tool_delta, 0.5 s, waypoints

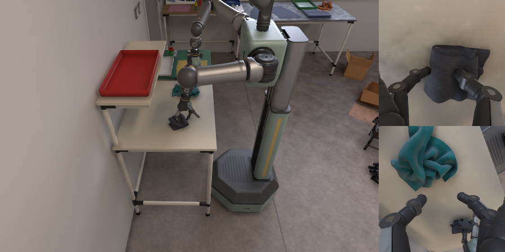R 3 863 1476, -9 100 0, 85 8 -52, 52, tips 0 -36 145, 23 102 130, 0 34 147, -23 101 131. L -63 1013 1184, -13 99 -8, -85 -15 -51, 38, tips 0 30 145, 23 -103 129, 0 -26 147, -23 -103 129. Base. Camera 1039, -2 67 74, 100 2 0

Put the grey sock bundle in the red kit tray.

R500500500500500500501t500500500i500500500m500501500r500503497 L500505504506500500489t500499501i500500500m500509500r500500500 B500500500
